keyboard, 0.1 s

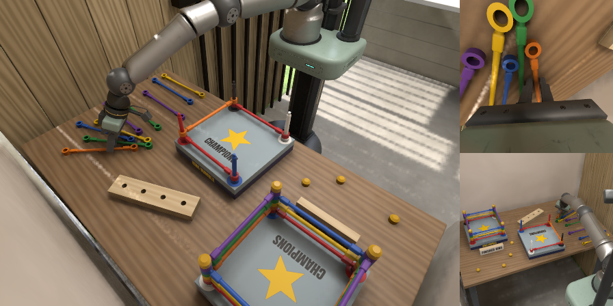R -389 635 609, -36 90 -23, 6 -23 -97, 16. Base. Camera 654, -2 74 67, 100 2 0

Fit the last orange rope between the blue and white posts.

> x16
